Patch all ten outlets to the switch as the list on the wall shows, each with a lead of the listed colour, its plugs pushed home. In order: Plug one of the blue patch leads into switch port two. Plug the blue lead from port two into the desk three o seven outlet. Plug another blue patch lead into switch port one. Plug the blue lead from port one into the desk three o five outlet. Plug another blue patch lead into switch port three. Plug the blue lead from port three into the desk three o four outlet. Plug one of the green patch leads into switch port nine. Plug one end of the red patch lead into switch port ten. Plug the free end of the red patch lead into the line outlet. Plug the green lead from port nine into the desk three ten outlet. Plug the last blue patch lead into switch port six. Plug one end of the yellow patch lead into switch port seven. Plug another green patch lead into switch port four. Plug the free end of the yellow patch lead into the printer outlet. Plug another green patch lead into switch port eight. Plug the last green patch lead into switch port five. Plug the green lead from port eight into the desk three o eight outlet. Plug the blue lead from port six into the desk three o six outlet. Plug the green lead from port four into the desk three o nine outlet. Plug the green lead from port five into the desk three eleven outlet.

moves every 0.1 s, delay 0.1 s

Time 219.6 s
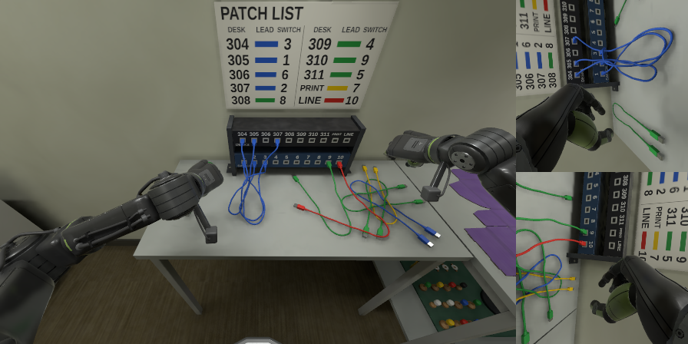C542 R603588356553571547433501574015t515526624i516567625m506543574r490540566l479539560e630574252 L460603341445571545437501422015t515474624i515432625m507457574r490460566l479461559e404594287 E500542

R499495471500505500500t499500500i499501500 L527510479500493500500
R499498490 L515507488499496500500e521505508
Rt500499501 L508505494499497500500
L508503494500498500500e513499506
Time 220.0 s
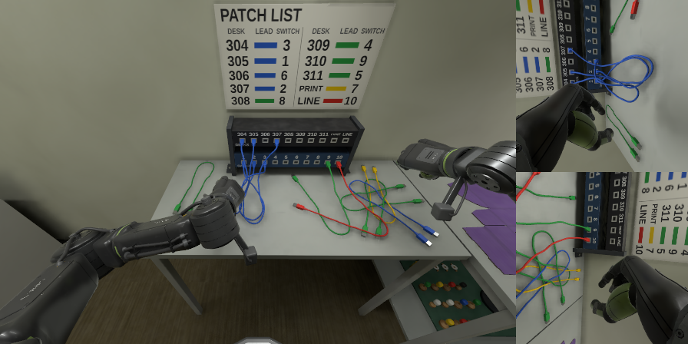C542 R603586347556570544437500578014t515526624i515568625m506543574r490540566l479539560e631568247 L470607334441571539445500416015t515474624i515432625m507457574r490460566l479461559e415598292 E500542

L514502491e507471520
R499498498 L511504491499498500500e500438532
L503505493499496500500e501443525
L504505492499496500500e510463516
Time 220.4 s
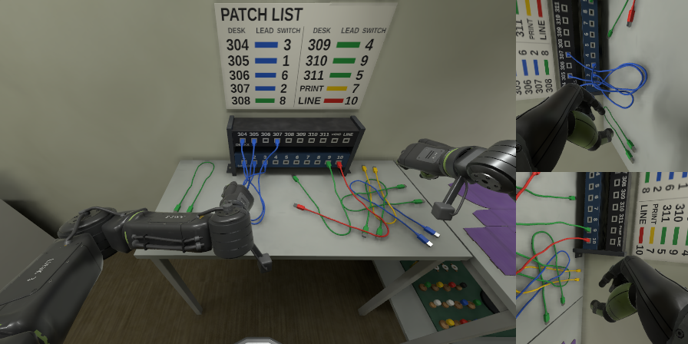C542 R603586347555571544437500578015t515526624i515568625m506544574r490540566l479539560e631568247 L475608331439570537448501415015t515474624i515432625m507457574r490460566l479461559e417579302 E500542

L515507487499494500500e531456520
L521509483499491500500e548446521
L515506487500493500500e538462512
L505502494e516485503
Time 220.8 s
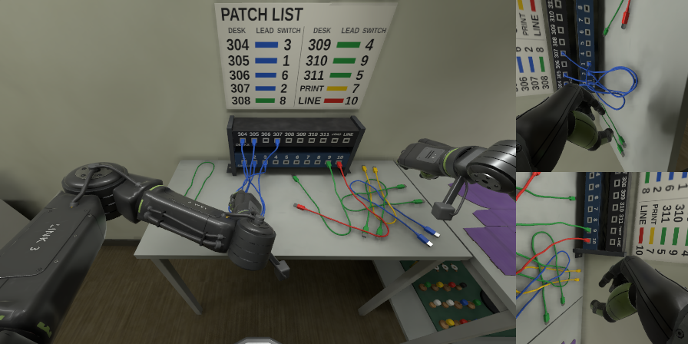C542 R603586347555571544437500578015t515526624i515568625m506544574r490540566l479539560e631568247 L482612325435570531457500410015t515474624i515432625m507457574r490460566l479461559e432561309 E500542

L499500498499499499500
hold
hold
hold
